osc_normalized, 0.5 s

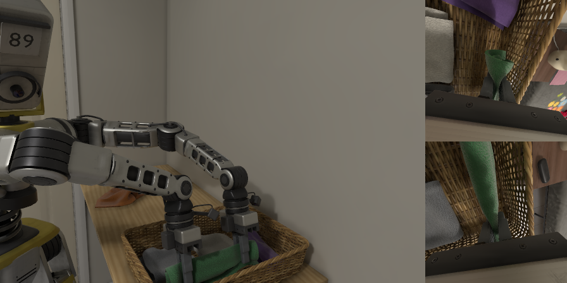R 519 22 83, 22 -19 -96, 73 -61 29, 10. L 626 148 82, 22 -19 -96, 73 -62 29, 12. Base. Camera 742 -517 532, -30 93 -21, 95 31 4

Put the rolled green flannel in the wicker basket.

[-0.008, 0.011, -0.153, 0.036, 0.043, -0.012, 0.90, -0.007, 0.008, -0.157, 0.031, 0.045, 0.002, 0.89, 0.000, 0.000, 0.000]
